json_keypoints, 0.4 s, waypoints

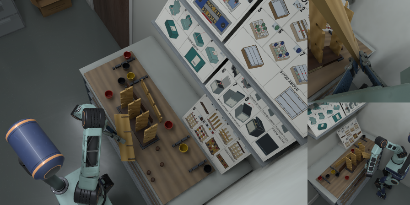R 315 178 167, 48 -83 -28, -55 -53 64, 7. Base. Camera 92 -285 1744, 28 32 -90, 84 -54 7
{"arm": {"points": [257.9, 277.5, 200.7, 322.6, 184.7, 158.5, 307.7, 170.4, 175.8]}, "base": [0.0, 0.0, 0.000]}

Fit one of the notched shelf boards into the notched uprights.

{"arm": {"points": [254.7, 314.6, 152.8, 328.7, 222.3, 130.4, 322.4, 215.1, 148.0]}, "base": [-0.2, 0.1, 0.000]}
